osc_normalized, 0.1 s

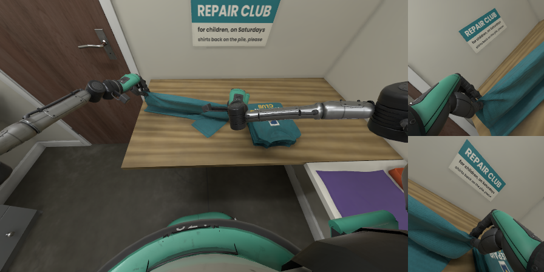R 562 -213 119, 48 -19 -86, 80 -32 51, 0, tips 12 35 125, 22 49 125, 7 52 128, -12 47 122, -28 49 110. L 705 176 122, 42 -29 -86, -70 50 -51, 0, tips 17 -35 125, 22 -51 126, 4 -50 126, -13 -47 121, -27 -49 110. Base. Head -9 49. Camera 112 -11 530, 58 -10 -81, -15 -99 1

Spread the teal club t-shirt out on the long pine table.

[-0.027, 0.005, -0.025, -0.002, -0.015, -0.002, 0.99, 0.000, 0.000, 0.000, 0.000, 0.000, 0.000, 0.000, 0.000, 0.000, 0.000, 0.000, 0.000, 0.000, 0.000, 0.000, -0.022, 0.006, -0.023, -0.008, -0.002, -0.001, 1.00, 0.000, 0.000, 0.000, 0.000, 0.000, 0.000, 0.000, 0.000, 0.000, 0.000, 0.000, 0.000, 0.000, 0.000, 0.000, 0.000, 0.000, 0.000, 0.000, 0.000]
